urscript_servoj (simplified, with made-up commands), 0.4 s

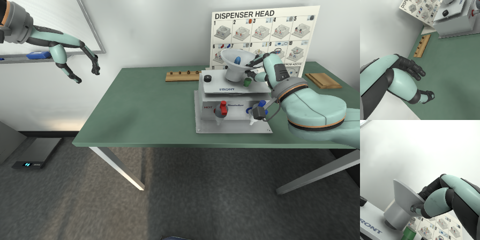R joints 84 73 -60 124 3 -58 122, 647 -118 187, 79 39 -47, 49 6 87, 0, tips 11 31 104, 18 41 105, 4 41 105. L joints 99 101 -48 109 132 -89 40, 530 311 222, -1 0 -100, -91 42 0, 34, tips 13 -16 105, 20 -62 106, 5 -63 105. Torso joints 95. Base. Camera 263 15 383, 64 14 -75, 15 -99 -5
right: servoj([1.4674, 1.2815, -1.0496, 2.1620, 0.0496, -1.0141, 2.1297])
right: rq_move(255)
right: set_thumb([0.011, 0.031, 0.104])
right: set_index([0.018, 0.041, 0.105])
right: set_middle([0.004, 0.041, 0.105])
left: servoj([1.7284, 1.7615, -0.8393, 1.8965, 2.3030, -1.5562, 0.7004])
left: rq_move(147)
left: set_thumb([0.013, -0.016, 0.105])
left: set_index([0.020, -0.062, 0.106])
left: set_middle([0.005, -0.063, 0.105])
set_torso([0.095])
set_base([0.000, 0.000, 0.0000])

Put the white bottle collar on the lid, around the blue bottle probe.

right: servoj([1.4520, 1.2747, -1.0482, 2.1596, 0.0311, -1.0141, 2.1351])
right: set_thumb([0.015, 0.047, 0.098])
right: set_index([0.017, 0.032, 0.101])
right: set_middle([0.004, 0.032, 0.100])
left: servoj([1.7250, 1.7605, -0.8409, 1.8970, 2.3001, -1.5522, 0.6984])
left: rq_move(148)
set_base([0.000, 0.000, 0.0001])
